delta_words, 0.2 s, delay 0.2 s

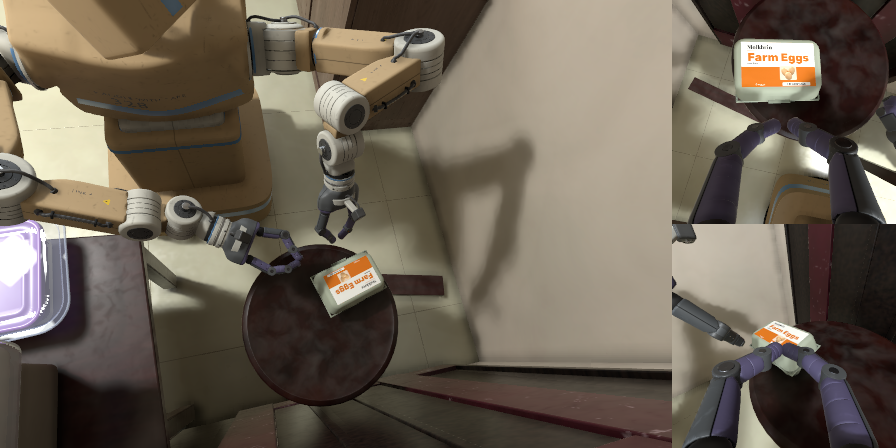R 42 788 196, 93 25 -25, -31 19 -93, 0, tips 0 -9 145, 0 4 146. L 135 807 262, 12 88 -45, -88 -12 -47, 7, tips 0 12 146, 0 -11 146. Camera 1387, 15 93 33, 99 -16 0

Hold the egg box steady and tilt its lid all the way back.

R right 17 down 56 near 8 tipaway 1 tipright 1 open 1t500503499i500496499 L right 1 down 10 near 4 ccw 1 tipleft 1 close 1t500500500i500500500
